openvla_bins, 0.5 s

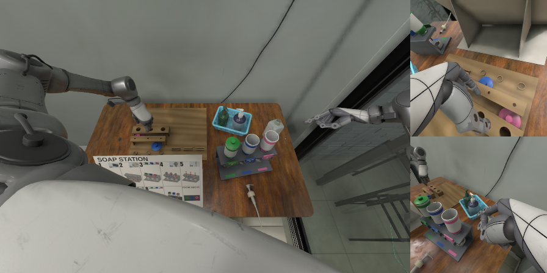R 454 -16 651, -48 70 53, -43 -71 56, 0, tips 27 85 103, 30 114 134, 5 43 70, -11 40 63. L -329 -51 874, -28 43 86, -78 -63 6, 35, tips 12 -12 134, 16 -78 136, 7 -47 80, -10 -43 71. Base. Head 22 58. Camera 846, 0 -53 -85

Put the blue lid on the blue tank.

128 128 128 128 128 128 0 128 128 128 128 128 128 128 128 128 128 128 128 134 135 124 113 179 178 39 129 118 128 129 134 127 128 128 128 128 128 128 128 128 128 128 128
